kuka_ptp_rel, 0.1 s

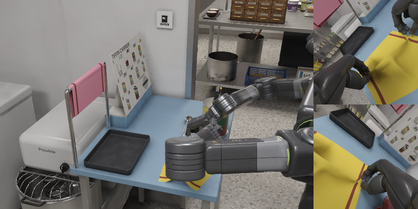R joints 65 36 -78 115 -148 84 -112, 472 -92 860, 2 -5 -100, 99 12 1, 5, tips 15 38 124, 23 57 125, 6 57 125, -10 40 65, -21 39 59. L joints 98 41 -116 125 38 -65 96, 433 113 866, 1 -4 -100, -99 12 -2, 0, tips 16 -44 122, 23 -57 125, 6 -54 124, -10 -43 56, -22 -42 51. Torso joints 279. Base. Camera 15 1025 1642, 45 -77 -45, -87 -50 0

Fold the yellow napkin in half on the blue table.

R: PTP_REL {A1 0.09, A2 -0.19, A3 0.02, A4 -0.07, A5 0.06, A6 0.14, A7 0.03}
R: GRIP(12.2)
R: SET_index({index_x -0.1, index_y -1.2, index_z 0.1})
L: PTP_REL {A1 0.33, A2 0.05, A3 0.24, A4 0.18, A5 0.52, A6 -0.18, A7 -0.20}
